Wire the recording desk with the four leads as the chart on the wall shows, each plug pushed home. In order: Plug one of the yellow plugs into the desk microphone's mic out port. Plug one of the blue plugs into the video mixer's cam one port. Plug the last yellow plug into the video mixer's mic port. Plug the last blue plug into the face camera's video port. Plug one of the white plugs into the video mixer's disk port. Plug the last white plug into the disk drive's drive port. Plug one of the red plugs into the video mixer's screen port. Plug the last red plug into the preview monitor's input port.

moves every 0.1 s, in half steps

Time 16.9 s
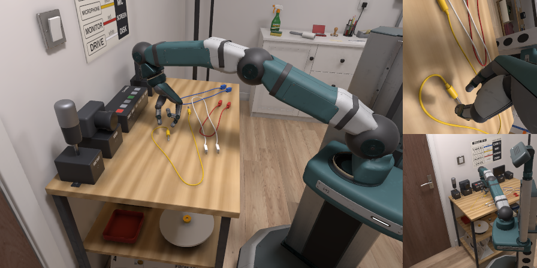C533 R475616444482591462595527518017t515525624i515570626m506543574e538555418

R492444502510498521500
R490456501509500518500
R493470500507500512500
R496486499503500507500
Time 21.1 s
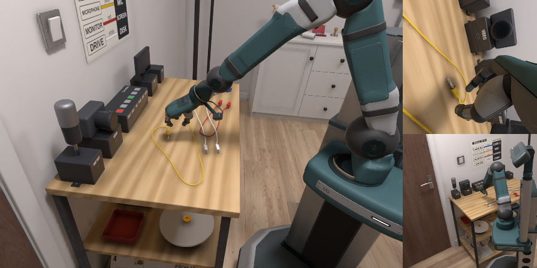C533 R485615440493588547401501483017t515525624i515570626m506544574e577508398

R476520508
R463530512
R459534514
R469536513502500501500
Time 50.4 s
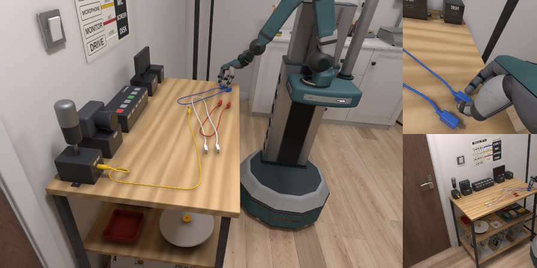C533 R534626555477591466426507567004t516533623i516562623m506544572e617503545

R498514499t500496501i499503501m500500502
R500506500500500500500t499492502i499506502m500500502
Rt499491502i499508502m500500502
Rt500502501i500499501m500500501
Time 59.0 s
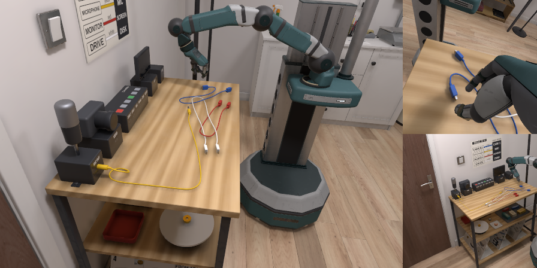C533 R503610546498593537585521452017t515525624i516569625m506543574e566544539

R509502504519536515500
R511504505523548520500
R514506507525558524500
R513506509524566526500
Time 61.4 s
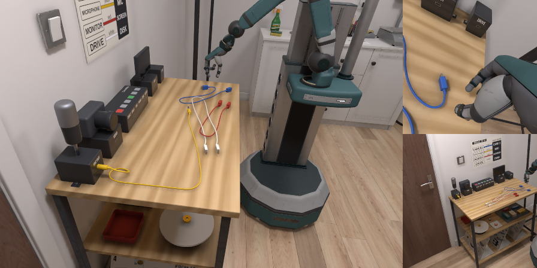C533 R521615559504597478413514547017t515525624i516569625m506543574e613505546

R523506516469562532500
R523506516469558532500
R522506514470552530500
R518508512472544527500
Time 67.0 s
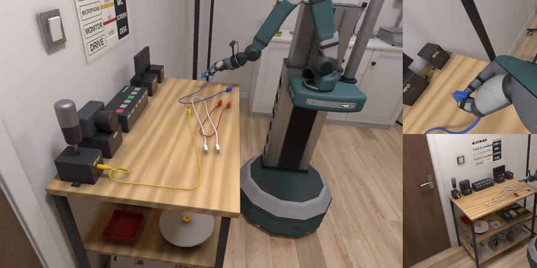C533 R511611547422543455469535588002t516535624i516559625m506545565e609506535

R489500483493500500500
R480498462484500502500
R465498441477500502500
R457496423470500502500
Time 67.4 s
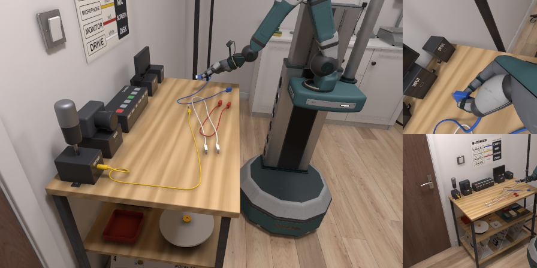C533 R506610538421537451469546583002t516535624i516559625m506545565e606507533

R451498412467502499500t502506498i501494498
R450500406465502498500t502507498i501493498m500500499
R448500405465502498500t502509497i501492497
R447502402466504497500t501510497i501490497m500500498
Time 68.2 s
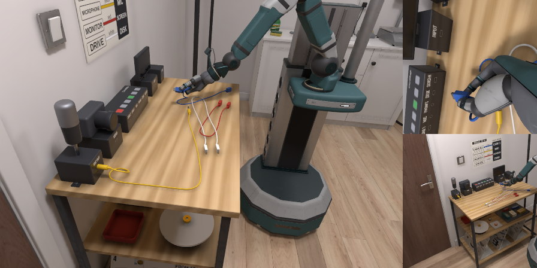C533 R483611498418514444479583552000t516536624i516558625m506545563e592514521

R449514401468508491500
R450516402468510491500
R449518403467512488500t500512496
R449520403469512489500
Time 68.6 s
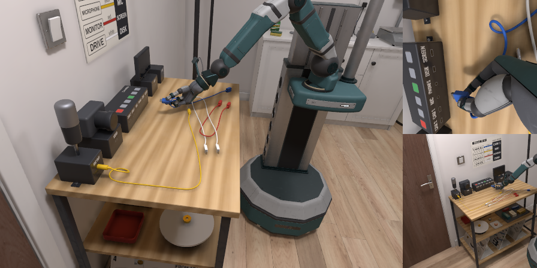C533 R472614478415508449490594531000t516536624i516558625m506545563e584522512

R451520405470512487500
R453522408473512487500
R450520431478510490500
R451518458487508494500
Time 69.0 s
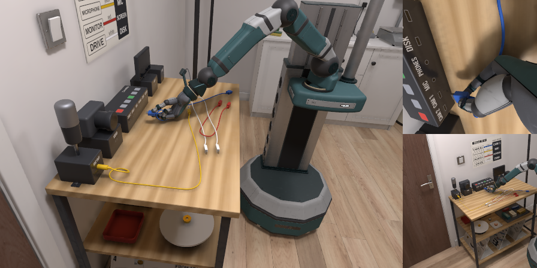C533 R461619462411506455499599514000t515536624i516558625m506545563e576533504

R456514483492506497500
R466510497
R479504503t501510497i502489496
Rt501506499i501493498
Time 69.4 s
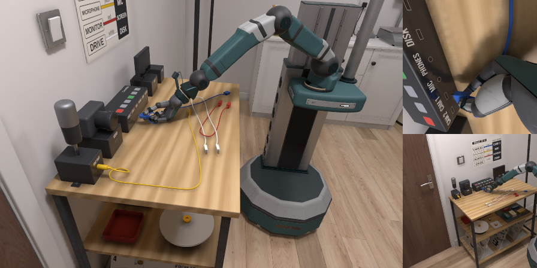C533 R455621461410506457500599512000t515536624i516558625m506545563e572540502

R499500502500500500500t501505499i501495498m500500501
hold
Ri501494498
Rm500500501
R497500501
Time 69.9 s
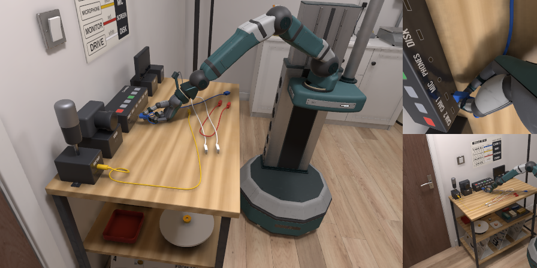C533 R455621461410506457500599512001t515535624i516558625m506545564e572540502

R493500500
R488500499
R488500499
R493498500500500500500
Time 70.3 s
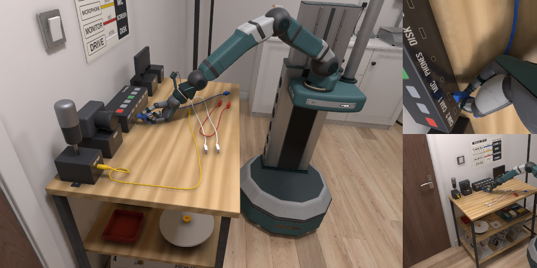C533 R452621461410506457500599513001t515535624i516558625m507545564e571541502

hold
hold
hold
R500502500
R497502501
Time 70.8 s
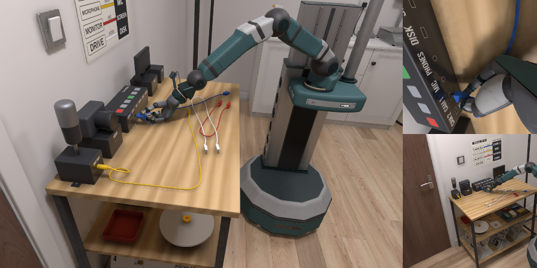C533 R452621461410506457500599513001t515535624i516558625m507545564e570542502

R496500499
R496500499
R497500501
R497500501
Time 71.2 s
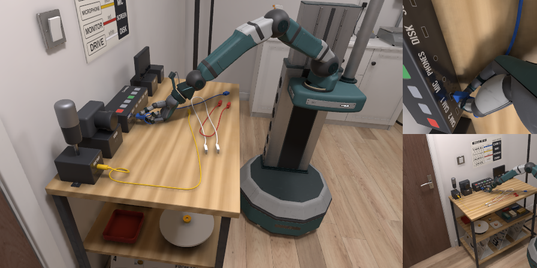C533 R451621461410506457501599513001t515535624i516558625m507545564e570542502

R497498501
R496498502
R494500501
R494500501
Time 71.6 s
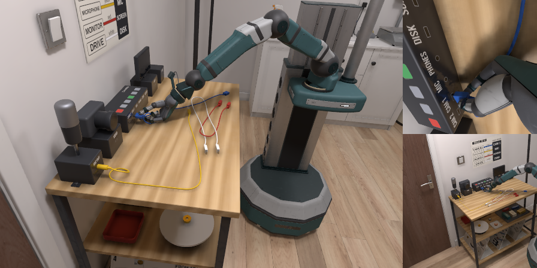C533 R451621461410506457501599513001t514536624i516558625m507545564e570543502

R494500501500500500500
Rt502507498i501493498
Rt502508498i501491498
Rt502510497i501490497m500500499
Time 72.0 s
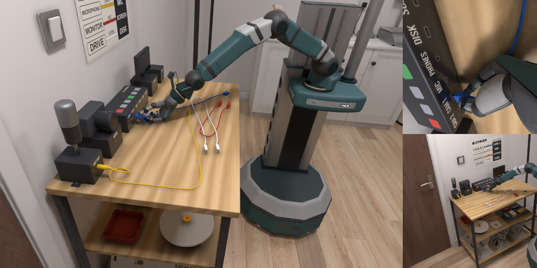C533 R450621461410506457501599513001t514536624i516558626m507545564e569543502

Rt502512496i502487496
R494494498t503515495i503484494
R492492497m500500499
R491492496t503515495
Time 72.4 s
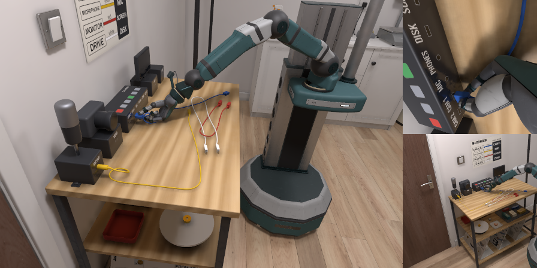C533 R450621461410507457501599513000t514537624i516558626m507545563e569543502

R489492495
hold
hold
hold
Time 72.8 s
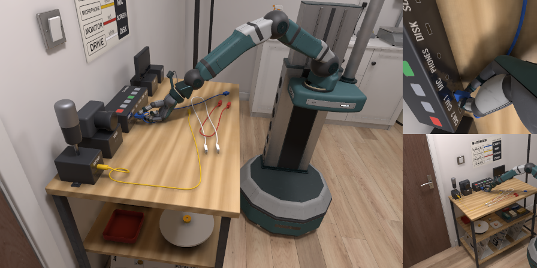C533 R450620460410507457501599513000t515536624i516558625m507545563e569544502

R491498496
R491500496
R489500498
R489500498
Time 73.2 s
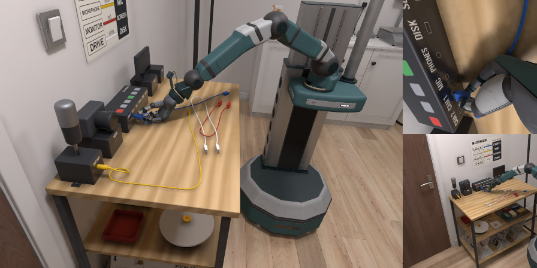C533 R450621460410507457501599513000t515536624i516558625m507545563e569544502

R489498498
hold
hold
R486496503t502521492i503479491
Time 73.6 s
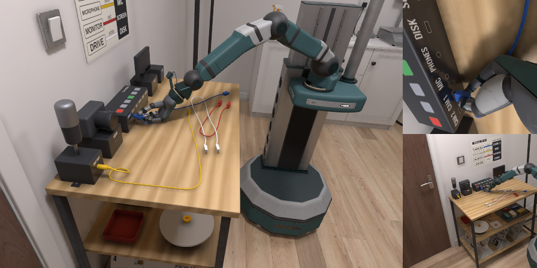C533 R449621460410507457501599513000t515537624i516558625m507545563e569544502

R482496505t503522491i504477490
R479494506499502502500t503522491
R478494507
hold
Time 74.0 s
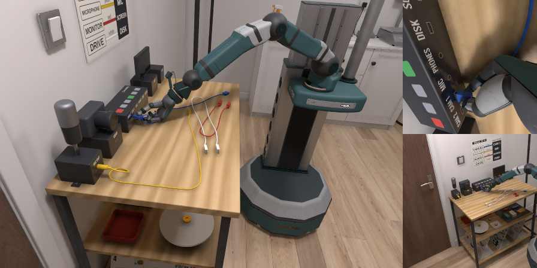C533 R448621460410507458501599513000t513538623i516559626m507545563e568545502

R483494503
R483494503
hold
hold
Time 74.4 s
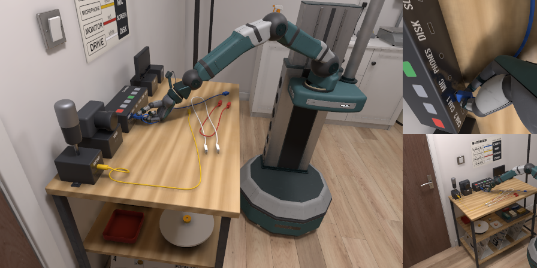C533 R448621461410507458501599513000t513538623i516559626m507545563e568545502

R479494506
R476492511499502502500
hold
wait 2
R488498504
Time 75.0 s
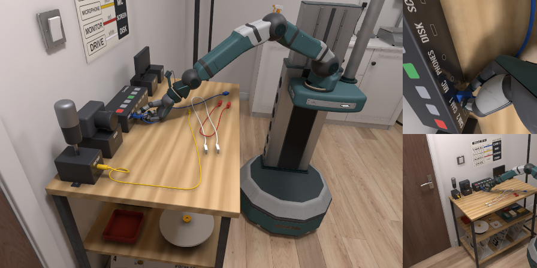C533 R447620461409507458502599513000t512539623i516559626m507545563e568546502

R496500502
hold
R491498503
R485496504
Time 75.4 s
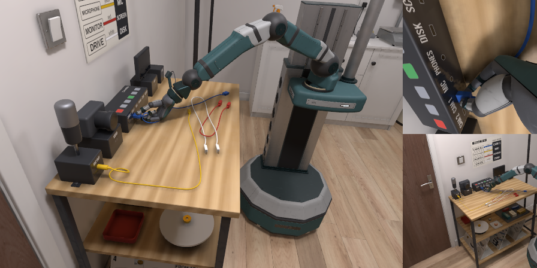C533 R448620461409506458501599512000t513538623i516559626m507545563e568545502

R481494507
R481494507
hold
hold
R488500504t505518493i504479491
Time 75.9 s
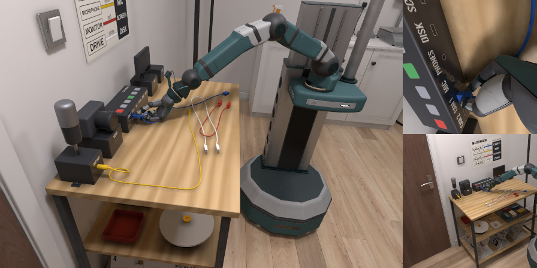C533 R447620461409507458501599513000t512538623i516559626m507545563e568546502

R493504503t505516494i504480492
R493504503t504510497i502486495m500500502
Rt503500499i500498498m500500504
R492502504t502492501i498506500m500497508
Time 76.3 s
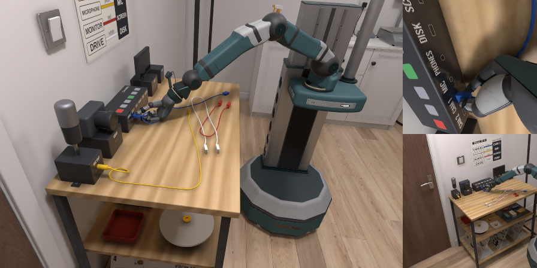C533 R448621461409506458501599512000t513536624i516558625m507545564e568545502

Rt502491501i499507500m500499509
Rt501492501i499508501m499500508
R501502498t501496500i500503500m499502506
R501502498t500499500m499501505
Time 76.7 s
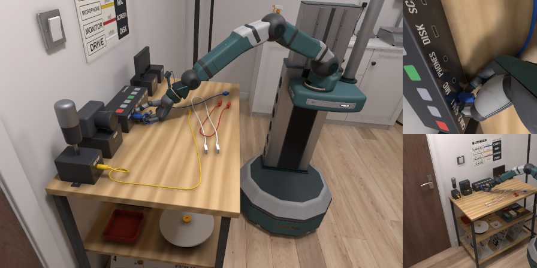C533 R447621462409506459501599512012t515528624i515566626m506543574e568546503

R503502499
R512502508502500497500t500501500
R522500517505498496500m500501501
R532492521511496495500
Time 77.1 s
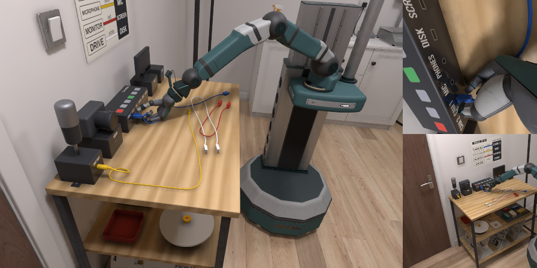C533 R449621463409508458503599514012t515528624i515566625m506543577e569544503

R538482518515490496500
R549466509521482497500m500500499
R559456498526472501500t500495500i500505500m500500498
R560452492531468501500
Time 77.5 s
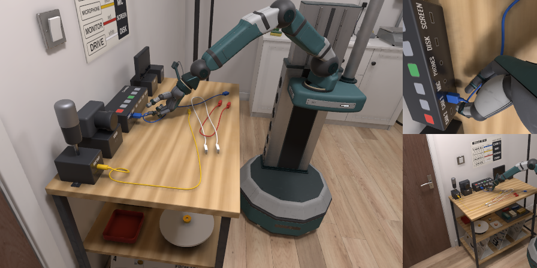C533 R459615465416516449501596529012t515528624i515566625m506544576e576533506

R557456490528468502500m500500498
R545464490522474500500
R530474491514482500500
R513486494507490500500
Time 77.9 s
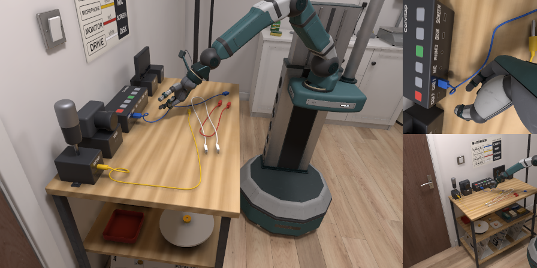C533 R469607463426525438494590544019t515524624i516570625m506544574e583524507

hold
R501500498
hold
B501500500
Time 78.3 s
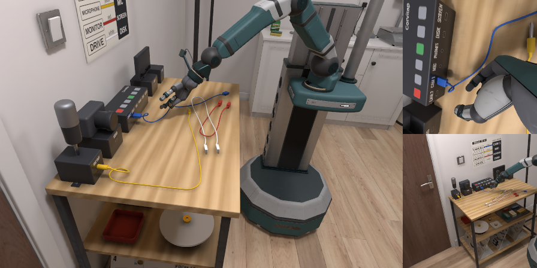C533 R470607463427526437493589545019t515524624i516570625m506544574e584524507

B508500500
R500500500500500500500 B520500500
B535500500
B547500501
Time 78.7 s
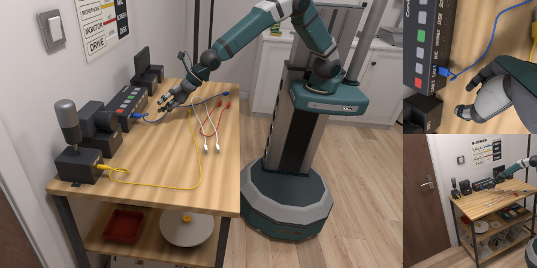C533 R469607453427526437493589544019t515524624i516570625m506544574e583524499

B556500500
B561500500
B561500500
B557500500
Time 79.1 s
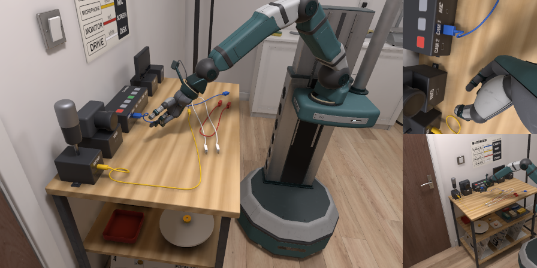C533 R466607427427526437493589545019t515524624i516570625m506544574e580524475

B550500500
B540500500
B527500500
B513500500
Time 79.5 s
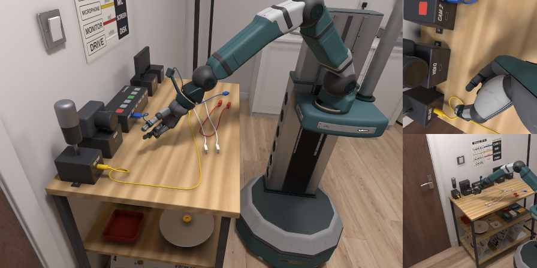C533 R464607412427526437494589545019t515524624i516570625m506544574e577524457

hold
hold
hold
hold
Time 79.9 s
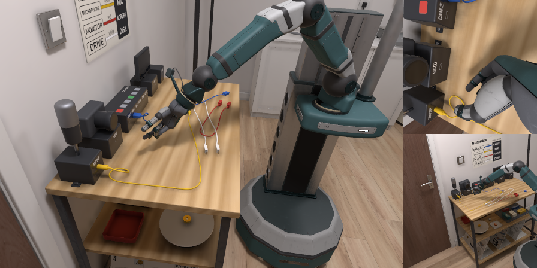C533 R464607412427526437493589545019t515524624i516570625m506544574e577524457

R507500519501504491500t500502500i500498500
R514498541502510482500t500506499i500494499m500499498
R523498563504514472500t500503500i500498500m500499500
R526498580507518461500t500499500
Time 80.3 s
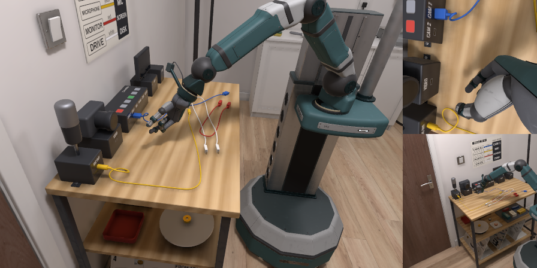C533 R467608422427539444511588547013t515527624i516567625m506543574e579522459

R530498595508524455500m500500501
R534498607507528450500
R536498611508530448500t500499500
R534500612508530448500
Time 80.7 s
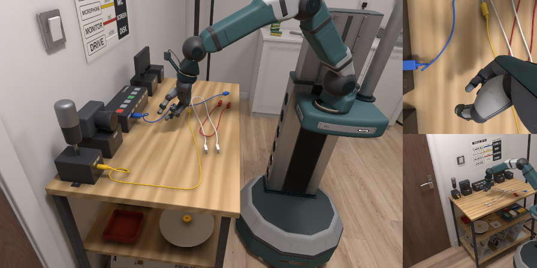C533 R475608445436566461550574545016t515525624i516568625m506543574e578521465

R532500610508532448500
R533502613507534447500
R533502613507534447500
R531502608506534448500
